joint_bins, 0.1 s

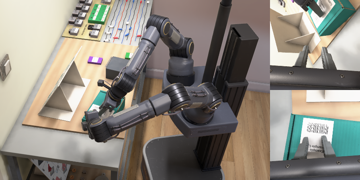R joints -49 59 -9 75 -43 53 86, 543 109 95, 48 -17 -86, -33 -95 0, 30. L joints 23 46 10 55 29 82 -13, 613 242 179, 13 -81 -57, -9 56 -82, 30. Torso joints 472. Base. Camera 697 1330 1330, -19 -72 -67, -98 20 6

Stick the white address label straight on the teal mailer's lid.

128 126 128 127 129 131 125 70 128 128 128 129 128 128 128 69 128 128 128 128
